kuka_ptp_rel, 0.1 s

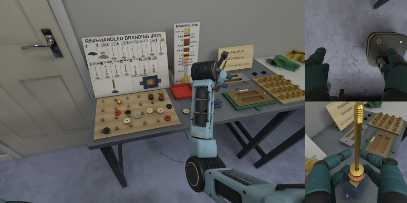R joints 31 -10 10 105 -52 -84 118, 570 -412 940, 46 -71 -53, -84 -54 0, 12, tips 19 -16 130, 19 12 129, -19 21 132, -19 -19 131. L joints 85 114 -105 143 -105 76 -59, 251 370 788, 0 0 -100, 0 -100 0, 112, tips 19 66 131, 19 -66 131, -19 -66 131, -19 66 131. Torso joints 599. Base. Head -12 45. Camera 132 -16 1302, 69 -15 -71, -21 -98 0

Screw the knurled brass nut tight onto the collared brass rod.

R: GRIP(0.0)
R: SET_thumb({thumb_x 0.0, thumb_y 8.3, thumb_z -4.7})
R: SET_index({index_x 0.0, index_y -11.5, index_z -8.4})
R: SET_middle({middle_x 0.0, middle_y -11.1, middle_z -9.0})
R: SET_ring({ring_x 0.0, ring_y 11.1, ring_z -9.0})
